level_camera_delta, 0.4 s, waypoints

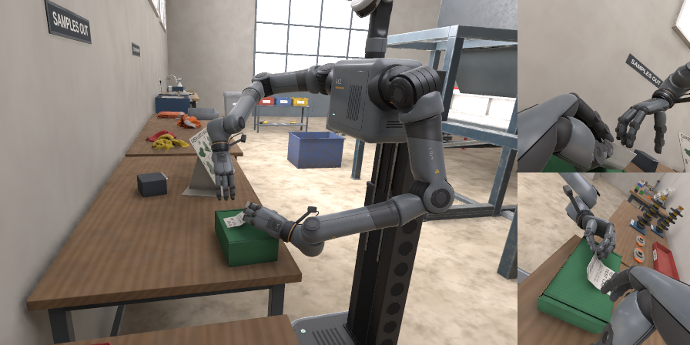R -92 408 1093, 6 99 15, 14 14 -98, 82, tips 17 -3 124, 28 96 125, 6 96 125, -17 97 121. L -2 426 965, -49 16 86, 80 48 36, 0, tips 17 -41 122, 24 -53 124, 6 -52 124, -13 -51 120. Base. Camera 563, 1 30 95, 100 -4 0

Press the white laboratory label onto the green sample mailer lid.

R506506482500501500499i500500500m500500500r500500500 L499501502500500500500t503482492i499515492m500505497r500503499 B500500500
